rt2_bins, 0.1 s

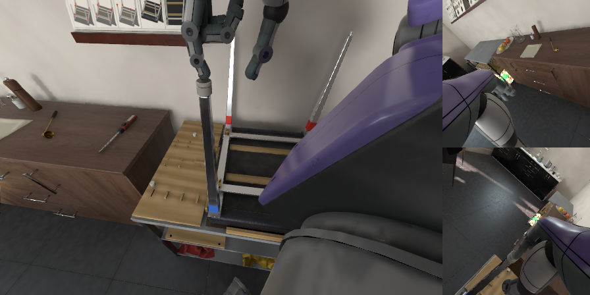R 262 -209 479, 3 3 -100, 69 72 4, 25, tips 15 19 124, 15 75 125, 7 43 74, -10 40 66. L 434 408 591, 0 0 -100, -100 0 0, 96, tips 15 12 123, 21 -106 124, 4 -106 125, -13 -107 122. Base. Head -50 45. Camera 150 -62 534, 45 -54 -71, -77 -64 0

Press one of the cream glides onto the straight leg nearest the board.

0 129 127 132 128 128 128 204 128 128 128 128 128 128 128 128 128 128 128 128 128 128 128 128 128 128 0 128 128 128 128 128 128 128 128 128 128 128 128 128 128 128 128 128
